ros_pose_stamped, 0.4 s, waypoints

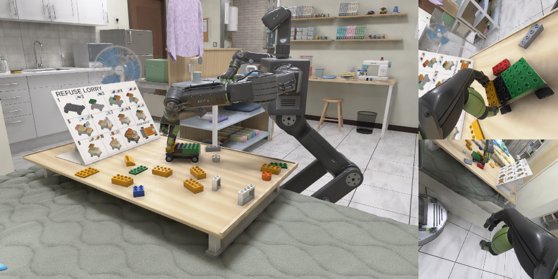R 235 -354 282, 0 0 -100, 64 77 0, 31, tips 15 24 125, 23 70 126, 6 70 125, -10 40 67, -22 39 60. L 511 325 168, 24 2 -97, -3 100 1, 58, tips 14 -11 124, 23 -83 125, 7 -84 125, -10 -43 56, -22 -42 51. Base. Camera 359 1440 529, 0 -96 -29, -100 0 0
right_pose: {position: {x: 0.2347, y: -0.3538, z: 0.2816}, orientation: {x: 0.341, y: 0.940, z: -0.001, w: 0.001}}
right_gripper: {position: 0.0307}
right_thumb: {thumb_x: 0.0150, thumb_y: 0.0240, thumb_z: 0.1245}
right_index: {index_x: 0.0235, index_y: 0.0698, index_z: 0.1258}
right_middle: {middle_x: 0.0062, middle_y: 0.0695, middle_z: 0.1253}
right_ring: {ring_x: -0.0100, ring_y: 0.0401, ring_z: 0.0666}
right_little: {little_x: -0.0216, little_y: 0.0394, little_z: 0.0600}
left_pose: {position: {x: 0.5106, y: 0.3247, z: 0.1681}, orientation: {x: -0.015, y: 0.992, z: 0.008, w: 0.123}}
left_gripper: {position: 0.0576}
left_thumb: {thumb_x: 0.0145, thumb_y: -0.0113, thumb_z: 0.1244}
left_index: {index_x: 0.0231, index_y: -0.0834, index_z: 0.1253}
left_middle: {middle_x: 0.0066, middle_y: -0.0845, middle_z: 0.1251}
left_ring: {ring_x: -0.0100, ring_y: -0.0426, ring_z: 0.0556}
left_little: {little_x: -0.0219, little_y: -0.0418, little_z: 0.0508}
base: {forward: 0.0000, left: 0.0000, turn_left: 0.000}

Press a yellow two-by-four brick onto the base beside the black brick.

right_pose: {position: {x: 0.2342, y: -0.3541, z: 0.2816}, orientation: {x: 0.341, y: 0.940, z: -0.002, w: 0.002}}
right_gripper: {position: 0.0309}
right_thumb: {thumb_x: 0.0148, thumb_y: 0.0232, thumb_z: 0.1247}
right_index: {index_x: 0.0234, index_y: 0.0692, index_z: 0.1254}
right_middle: {middle_x: 0.0062, middle_y: 0.0693, middle_z: 0.1257}
right_ring: {ring_x: -0.0100, ring_y: 0.0401, ring_z: 0.0667}
right_little: {little_x: -0.0213, little_y: 0.0394, little_z: 0.0602}
left_pose: {position: {x: 0.5101, y: 0.3251, z: 0.1603}, orientation: {x: -0.015, y: 0.992, z: 0.008, w: 0.123}}
left_gripper: {position: 0.0428}
left_thumb: {thumb_x: 0.0184, thumb_y: -0.0442, thumb_z: 0.1174}
left_index: {index_x: 0.0211, index_y: -0.0657, index_z: 0.1233}
left_middle: {middle_x: 0.0069, middle_y: -0.0676, middle_z: 0.1213}
left_ring: {ring_x: -0.0104, ring_y: -0.0421, ring_z: 0.0558}
left_little: {little_x: -0.0213, little_y: -0.0414, little_z: 0.0512}
base: {forward: 0.0002, left: -0.0002, turn_left: 0.000}
